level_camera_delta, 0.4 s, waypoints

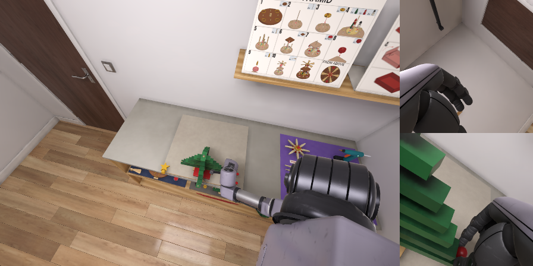R 157 934 328, 1 100 0, 37 0 93, 5, tips 15 31 125, 21 59 126, 5 44 69, -11 41 61, -27 39 55. L -422 550 -168, -64 72 27, 57 67 -47, 42, tips 15 -18 124, 23 -76 125, 5 -75 125, -13 -76 122, -34 -76 109. Base. Head -60 58. Camera 1045, 0 84 54, 100 0 0

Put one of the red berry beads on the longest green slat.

R500504500500500500495t501505499i500495498m500500500r500500500l500500500 L500500500500500500499t500500500i500500500m500501500r500500500l500500500 B500500500
